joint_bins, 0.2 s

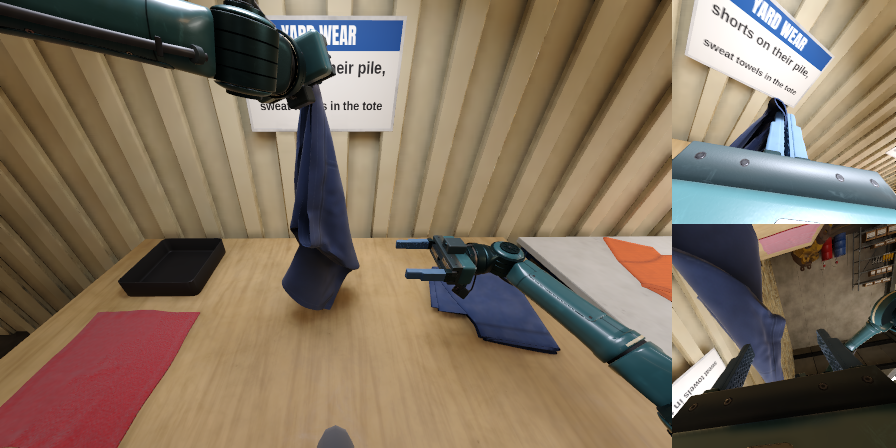R joints 39 47 -39 83 145 -69 -85, 496 -154 1097, 3 100 -1, -100 3 1, 88. L joints 147 22 -124 101 45 -44 -58, 592 40 1428, 97 -23 -8, -19 -92 35, 3. Torso joints 472. Base. Head 0 32. Camera 119 0 1421, 85 0 -53, 0 -100 0

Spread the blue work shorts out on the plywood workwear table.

128 128 128 128 128 128 128 203 127 119 132 117 154 112 93 0 128 128 128 128 128 128
